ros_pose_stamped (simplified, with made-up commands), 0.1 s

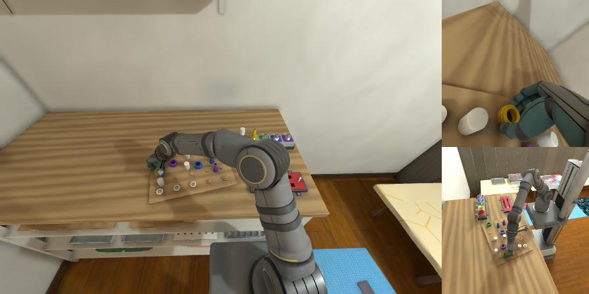R 434 404 25, 0 0 -100, 43 90 0, 26, tips 13 19 104, 20 58 105, 5 58 105. Base. Camera 20 157 584, 70 -2 -72, -3 -100 0
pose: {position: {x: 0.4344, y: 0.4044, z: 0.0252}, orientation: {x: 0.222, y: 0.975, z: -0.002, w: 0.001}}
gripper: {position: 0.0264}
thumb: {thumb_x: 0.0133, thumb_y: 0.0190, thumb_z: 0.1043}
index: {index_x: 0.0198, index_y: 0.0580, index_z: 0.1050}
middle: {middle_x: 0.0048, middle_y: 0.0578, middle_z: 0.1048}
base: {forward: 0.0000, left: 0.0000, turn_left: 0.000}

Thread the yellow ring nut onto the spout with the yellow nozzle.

pose: {position: {x: 0.4342, y: 0.4043, z: 0.0334}, orientation: {x: 0.222, y: 0.975, z: -0.002, w: 0.001}}
gripper: {position: 0.0118}
thumb: {thumb_x: 0.0157, thumb_y: 0.0431, thumb_z: 0.0970}
index: {index_x: 0.0181, index_y: 0.0454, index_z: 0.1014}
middle: {middle_x: 0.0047, middle_y: 0.0465, middle_z: 0.1009}
base: {forward: 0.0001, left: -0.0001, turn_left: 0.000}
